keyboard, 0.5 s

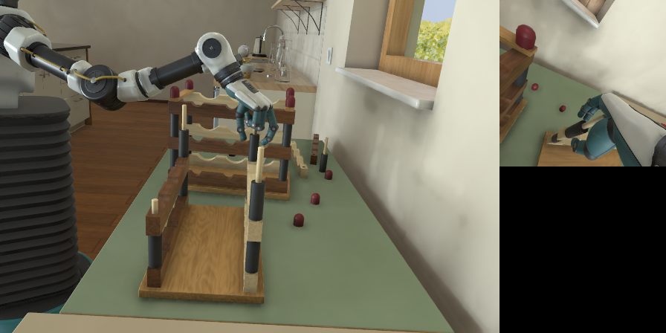R 28 241 936, 2 100 1, 94 -1 -34, 39, tips 15 20 124, 24 74 125, 6 74 125, -10 39 65, -22 40 57. Base. Camera 455, 2 32 95, 100 -7 0

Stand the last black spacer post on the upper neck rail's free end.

> r58 ring 0 0 1 little 1 0 2
